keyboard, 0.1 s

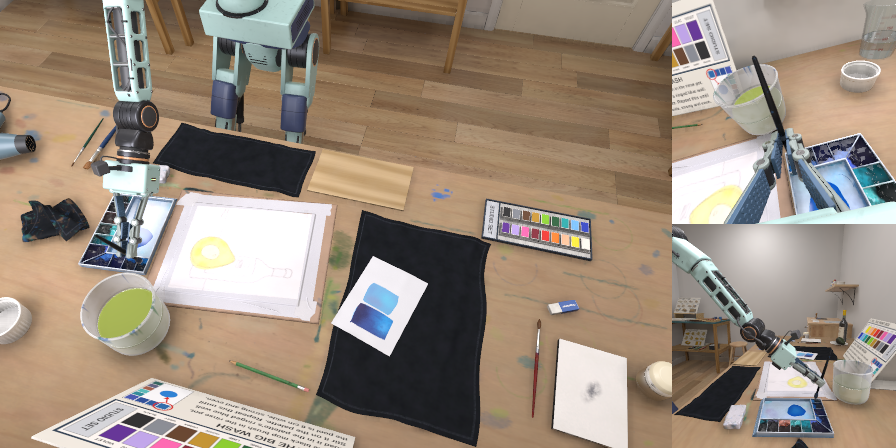R -461 842 493, -12 62 -78, -99 1 16, 8. Base. Camera 936, -1 84 55, 100 2 0

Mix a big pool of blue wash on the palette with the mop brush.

> f4 s3 x8
